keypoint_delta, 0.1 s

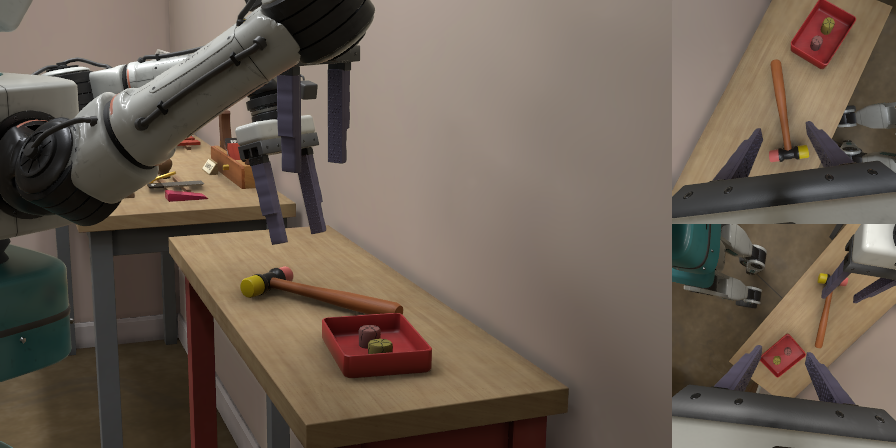R -27 196 1241, 0 100 0, 61 0 79, 80. L -57 336 1438, 21 96 -17, -61 -1 -80, 80. Base. Camera 442, 0 22 98, 100 0 0

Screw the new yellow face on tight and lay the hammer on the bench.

R500500500 L496468503502500503497500496 B500500500
